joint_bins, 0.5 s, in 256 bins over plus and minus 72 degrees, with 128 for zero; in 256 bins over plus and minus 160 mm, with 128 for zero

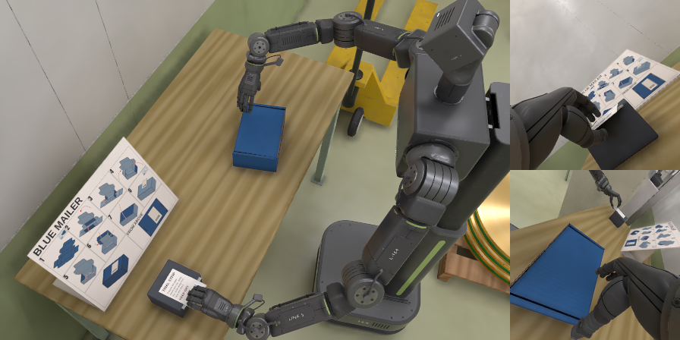R joints 65 43 -72 67 100 -69 -64, 576 -241 145, -3 -13 -99, 17 98 -14, 81, tips 12 -12 102, 18 89 104, 4 91 104, -11 92 101, -24 90 85. L joints 15 35 2 48 -34 42 62, 591 454 79, 76 -19 -62, -60 15 -79, 21, tips 13 -22 104, 18 -56 105, 3 -56 105, -11 -57 102, -23 -59 92. Torso joints 809. Base. Camera 361 819 1328, 11 -54 -83, -98 -20 1

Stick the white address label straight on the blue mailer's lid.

128 127 128 127 128 128 128 255 128 128 128 128 128 128 128 128 128 128 128 128 128 128 128 128 128 128 127 128 128 128 69 128 128 128 128 128 128 128 128 128 128 128 128 128 128 128 128 128 128 128
